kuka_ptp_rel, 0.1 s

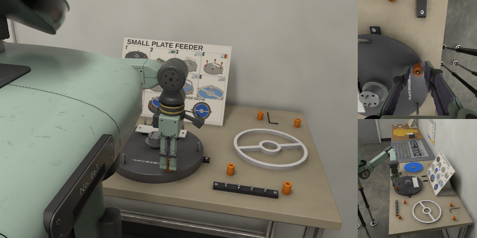R joints -40 107 73 125 66 94 2, 550 -164 67, 0 0 -100, -100 1 0, 34. Torso joints 603. Base. Camera -221 -300 589, 88 13 -45, 17 -98 4

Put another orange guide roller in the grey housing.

PTP_REL {A1 -0.02, A2 0.18, A3 -0.37, A4 -0.16, A5 -0.34, A6 0.23, A7 0.04}
